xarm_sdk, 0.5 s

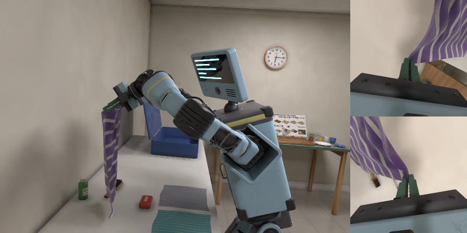R 602 6 517, 81 -1 -59, 59 -1 81, 6. L 600 232 518, 81 0 -58, -58 -1 -81, 3. Base. Camera 256 1189 662, 7 -98 -16, -99 -8 6
right.set_servo_cartesian([602.4, 5.5, 517.2, 126.0, 0.0, 89.3])
right.set_gripper_position(44)
left.set_servo_cartesian([600.4, 231.7, 517.7, -125.6, -0.5, -89.9])
left.set_gripper_position(23)
base.move(0.0, 0.0, 0.0)

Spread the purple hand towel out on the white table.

right.set_servo_cartesian([602.6, 4.7, 535.2, 124.8, 0.1, 89.4])
right.set_gripper_position(57)
left.set_servo_cartesian([600.5, 231.8, 535.7, -125.5, -0.5, -89.8])
left.set_gripper_position(40)
